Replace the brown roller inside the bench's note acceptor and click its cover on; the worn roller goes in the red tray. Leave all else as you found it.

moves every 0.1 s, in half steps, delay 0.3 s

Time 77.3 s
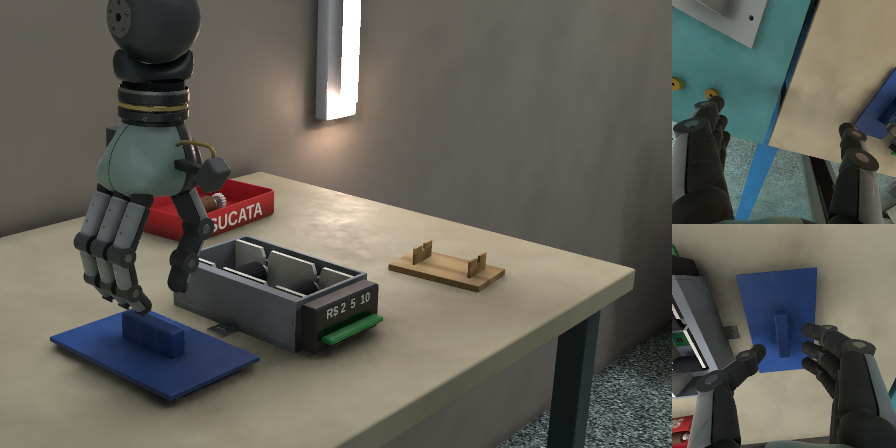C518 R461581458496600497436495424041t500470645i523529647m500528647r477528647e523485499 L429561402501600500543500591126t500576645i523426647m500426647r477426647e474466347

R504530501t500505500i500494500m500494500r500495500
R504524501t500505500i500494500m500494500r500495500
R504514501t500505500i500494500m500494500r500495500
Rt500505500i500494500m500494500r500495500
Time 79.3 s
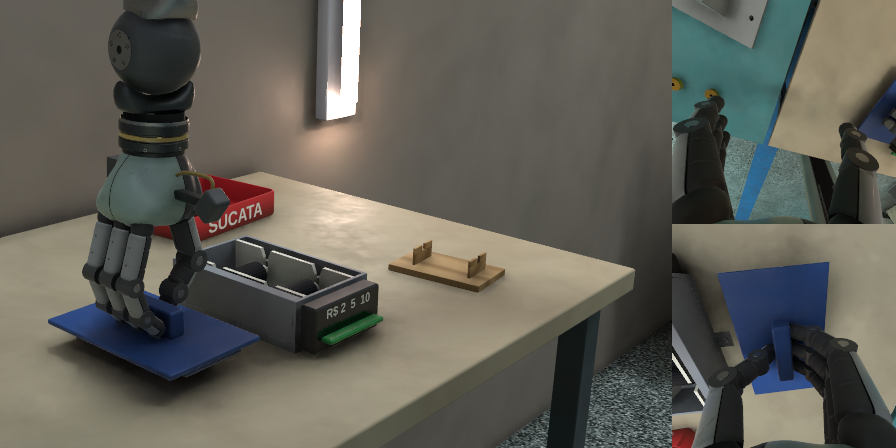C518 R461586459496600496436494424011t500484644i523513646m500513646r477514646e523489499 L429561402501600500543500591126t500576645i523426647m500426647r477426647e474466347

R559452565e540448570
R569474577e550470584
R572494580499498498500e551492581
R569502578499498498500e554500576
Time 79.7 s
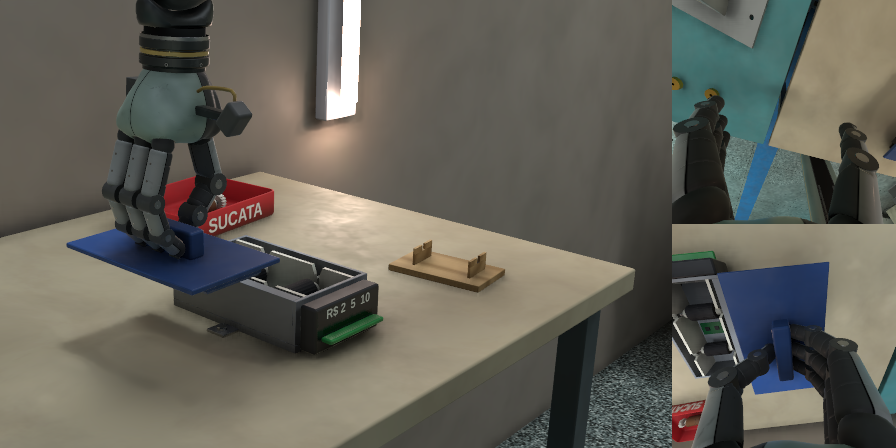C518 R467569465496600496436494424011t500484644i523513646m500513646r477514646e527476507 L429561402501600500542500591126t500576645i523426647m500426647r477426647e473466347

R560512567e549506563
R547522549e535512544
R528528526e514514519
R510528508
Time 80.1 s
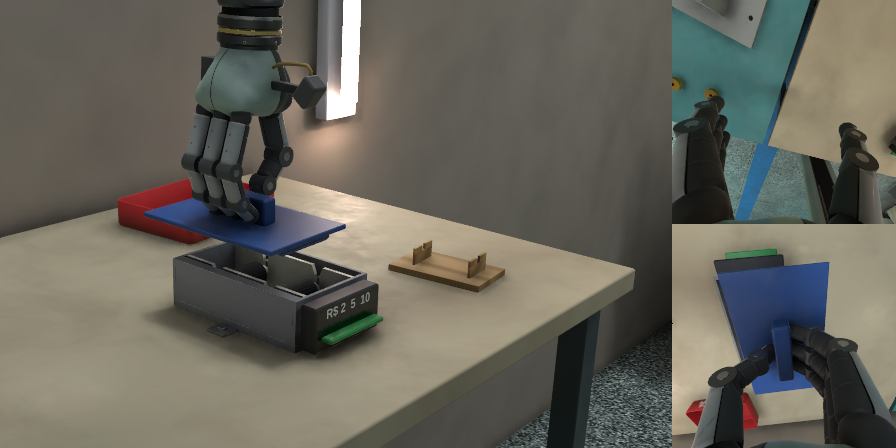C518 R481568482496600495436494423011t500484644i523513646m500513646r477514646e539472525 L429561402501600500543500590126t500576645i523426647m500426647r477426647e474466347

R502528499
R502524499
R502512499
hold
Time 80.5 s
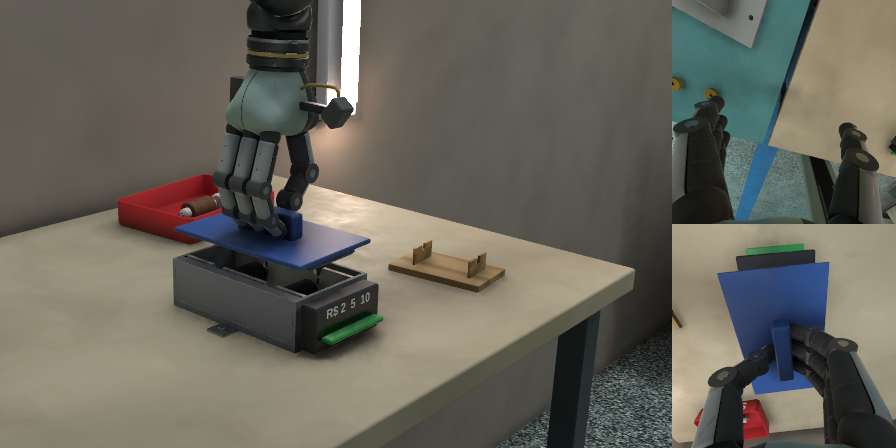C518 R486575487497600496436494423011t500484644i523513646m500513646r477514646e544475532 L429561402501600500542500591126t500576645i523426647m500426647r477426647e474466347

hold
hold
hold
hold
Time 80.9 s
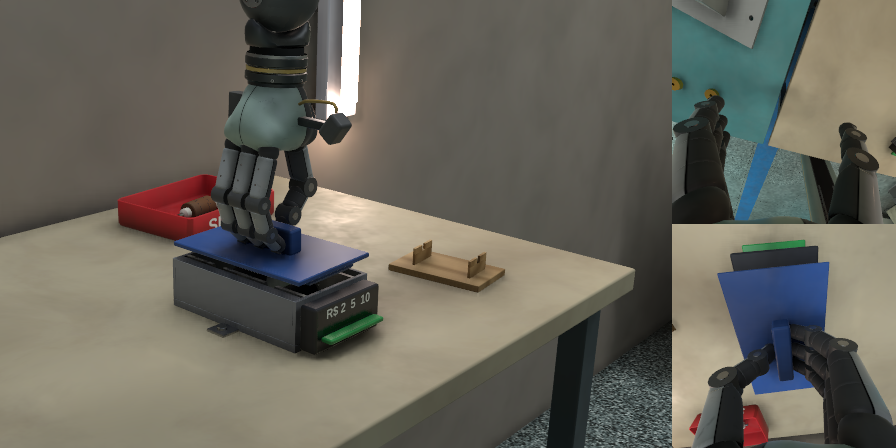C518 R486578487497600496436495423011t500484644i523513646m500513646r477514646e543477531 L429561402501600500543500591126t500576645i523426647m500426647r477426647e474466347

R502502501499500502500
R501508502497502503500
R502512501
R502512499
R502512499
R502512499
